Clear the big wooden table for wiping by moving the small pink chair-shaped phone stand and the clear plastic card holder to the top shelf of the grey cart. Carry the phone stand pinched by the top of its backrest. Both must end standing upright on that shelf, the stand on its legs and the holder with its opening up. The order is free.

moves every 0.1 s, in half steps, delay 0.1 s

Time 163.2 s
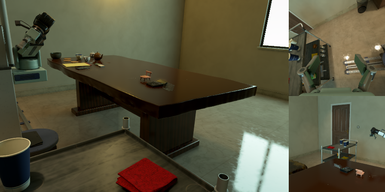C518 R338535525458569442450536579096e347505576

hold
R519502510499498496500
R547506523497498492500
R583512540494496483500
R608516552493498475500
R624518559494498466500
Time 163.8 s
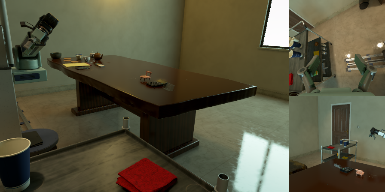C518 R347536529462570440452541578096e351505579

R629518562498500458500
R627518562502502452500
R623518562506504451500
R619518563509506450500
R618518566512506451500
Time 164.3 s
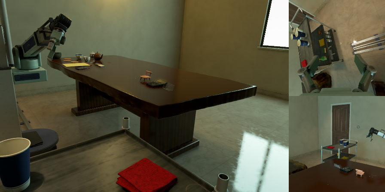C518 R372540542484578440467553578096e362505590

R614518569515508452500
R614518573519508453497
R611518577522510454500
R608518582524510455493
R606518587527510456500
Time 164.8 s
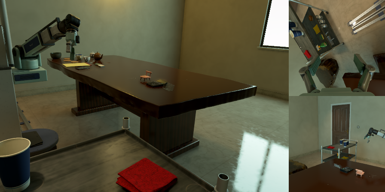C518 R396544557508586450490551585090e371504598

R606518591530510459496
R603518595532512461500
R599518598534512464496
R595520604535512468500
R593520611536512470497
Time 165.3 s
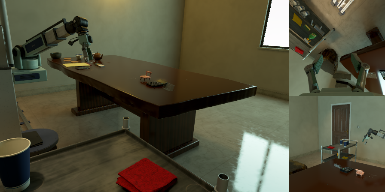C518 R417548577529590467509532594081e379505606

R589520617535514474500
R587520622533516479496
R584520625528518483500
R578520627525520487496
R574518626522520490500
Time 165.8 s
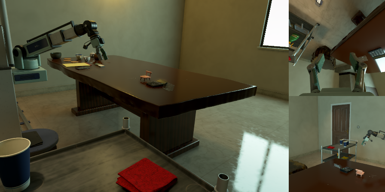C518 R435552602540590484524507597071e389508618

R572518629521520492496
R571520630521520492500
R571522630521520492496
R571520630521518492500
R571520630521518494496
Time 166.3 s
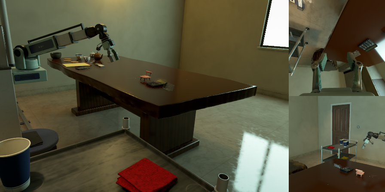C518 R450556628544589490538491592061e400512637

R571520630521518494500
R571520630522520496496
R571520630522520496500
R571518632522520496496
R571520630520520497500
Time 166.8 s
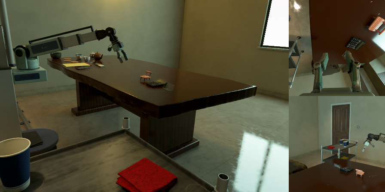C518 R464560655545589497550477583050e413515656

R571520630520520497497
R571520630520520497500
R571520630520520497497
R571522630520520497500
R572522629520518497500
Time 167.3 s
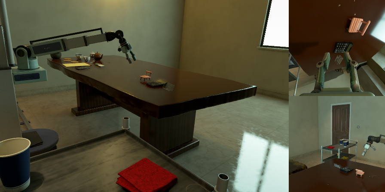C518 R479564683547588503561465571042e426519677

R572524627520518497500
R572526627518516498500
R572530623516512498500
R573534618514508497500
R568540599510506498500
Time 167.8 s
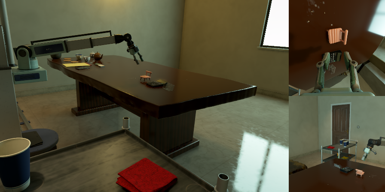C518 R493570709549587509568456558042e440524697

R558548572
R542542544504502499500
R523526522
hold
hold
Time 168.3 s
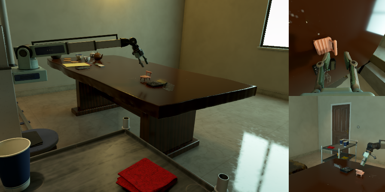C518 R503577721550586511569453555042e450531709

hold
R511522496
R524544491
R535562491
R538566495500502500500
R533564498
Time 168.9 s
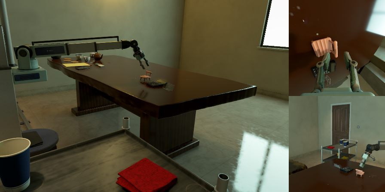C518 R506583720550586511569453555042e453536709

R530556502
R524546502
R520534503
R513520502
hold
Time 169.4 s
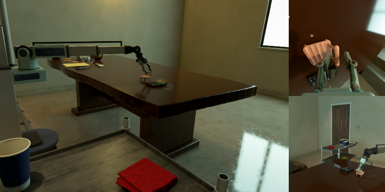C518 R512594721550586510569453554042e459546709

hold
hold
R500502500500500500466
R498502501
hold
hold
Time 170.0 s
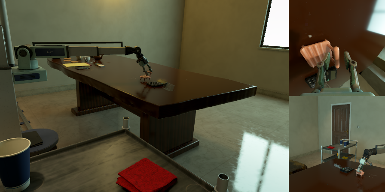C518 R513596721550586510569453554035e460547709

hold
hold
R500502500500500500496
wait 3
R500480500
R500458500
R500430500
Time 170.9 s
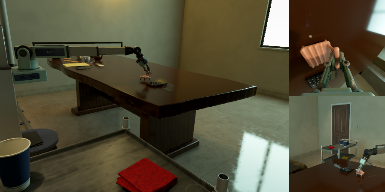C518 R513595721550586510569453554012e460547709

R500416500
R502412499
R502418499
R500442500
R500470500
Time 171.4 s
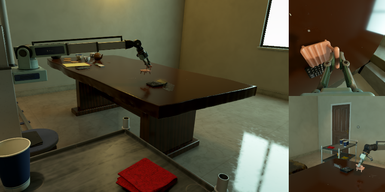C518 R513579721550586510569453554012e460533709

hold
hold
hold
hold
B500494500
B500483500
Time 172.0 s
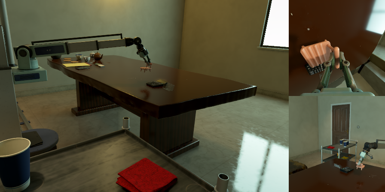C518 R513576721550586510569453554012e460530709

B500470500
B499459499
B499449499
B500442500
B500437500
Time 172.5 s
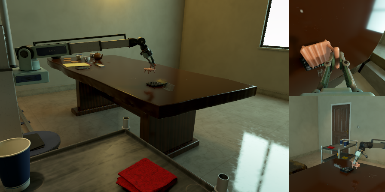C518 R523575707550586510569453554012e471530696

B499435499
B499435499
B500438499
B500443500
B500450500
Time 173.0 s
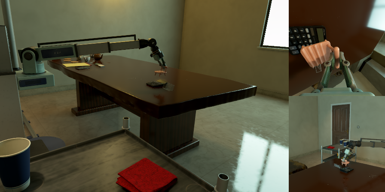C518 R546576680550586510570453554012e493530668

B500459500
B499469499
B500481500
hold
hold
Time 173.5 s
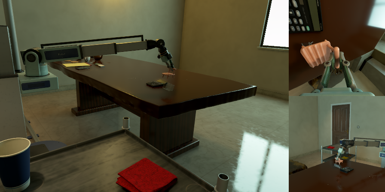C518 R558576663550586511570453554012e506530652

hold
hold
hold
hold
R491482476
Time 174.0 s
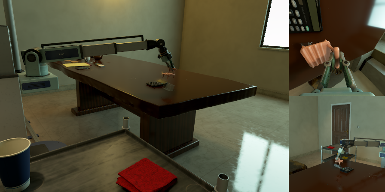C518 R558576664550586510570453554012e505530653

R481464449500502500500
R469456411500504500500
R461462389500506500500
R457474371500508500500
R453482366500510500500
